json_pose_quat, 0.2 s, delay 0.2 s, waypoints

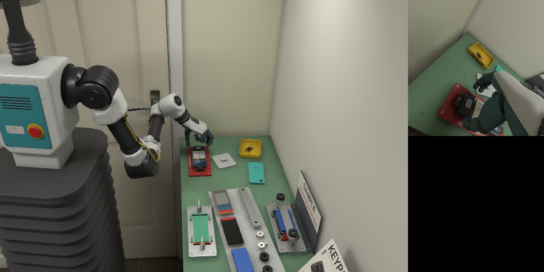R 411 -420 60, 0 0 -100, 16 -99 0, 65, tips 15 7 125, 24 87 126, 6 87 125, -9 40 65, -21 39 59. Base. Camera -948 -572 986, 83 8 -55, 10 -100 1
{"arm": {"position": [0.411, -0.420, 0.060], "rotation": [0.001, -0.997, -0.078, 0.000], "gripper": 0.065, "thumb": [0.015, 0.007, 0.125], "index": [0.024, 0.087, 0.126], "middle": [0.006, 0.087, 0.125], "ring": [-0.009, 0.040, 0.065], "little": [-0.021, 0.039, 0.059]}, "base": [0.000, 0.000, 0.000]}

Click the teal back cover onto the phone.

{"arm": {"position": [0.411, -0.421, 0.061], "rotation": [0.001, -0.997, -0.077, 0.000], "gripper": 0.068, "thumb": [0.015, 0.005, 0.124], "index": [0.024, 0.088, 0.125], "middle": [0.006, 0.088, 0.125]}}
